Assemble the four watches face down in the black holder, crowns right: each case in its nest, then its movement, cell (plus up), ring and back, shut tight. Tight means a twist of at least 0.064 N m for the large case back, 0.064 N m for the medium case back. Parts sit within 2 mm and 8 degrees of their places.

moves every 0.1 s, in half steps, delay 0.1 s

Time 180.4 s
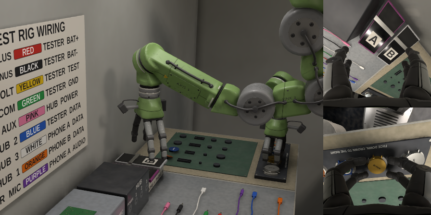C517 R593649595500600500478500402042t519471631i518529631m482529631r482471630e668605603 L490622553499600500465499594126t518574647i518426647m482426647r482574647e560584533

R501502502500388500500
R502502503501388502500
R499502503501388502500
R499502503500388500500
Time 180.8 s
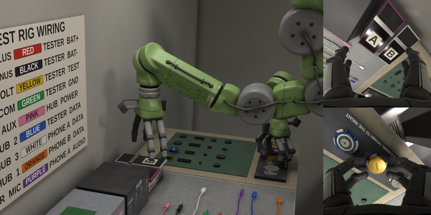C517 R593649595500600500557500418042t519471631i518529631m482529631r482471630e669602603 L490622553499600500465499594126t518574647i518426647m482426647r482574647e560584533

R499502503500388500500
R500504504500388500500
R499502503500388500500e501498502
R501502502500388500500
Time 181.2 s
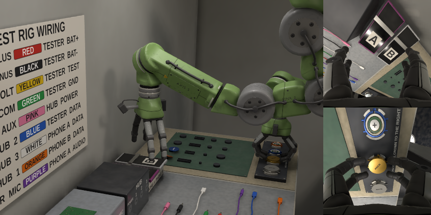C517 R593649595500600500599500485042t519471631i518529631m482529631r482471630e669599603 L490622553499600500465499594126t518574647i518426647m482426647r482574647e560584533

R499502503500388500500e501500502
R499502503500388500500e501500502
R499504503498388501500e501500502
R501504502498388501500e501502502
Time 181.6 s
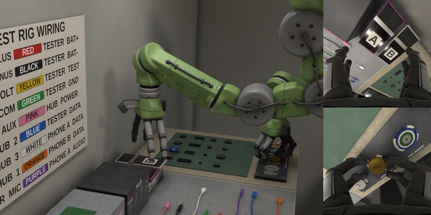C517 R593649595500600500585500553042t519471631i518529631m482529631r482471630e669599603 L490622553499600500465499594126t518574647i518426647m482426647r482574647e560584533

R499502503500388500500
R499502503501388502500
R499502503500396500500
R501504502500414500500
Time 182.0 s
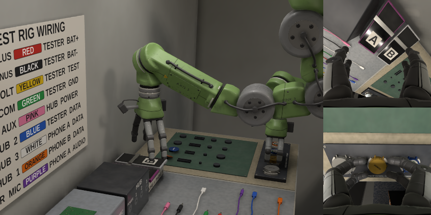C517 R593649595500600500509500600042t519471631i518529631m482529631r482471630e669597603 L490622553499600500465499594126t518574647i518426647m482426647r482574647e560584533

R500502504500442500500
R500502504500474500500
R499502503
hold
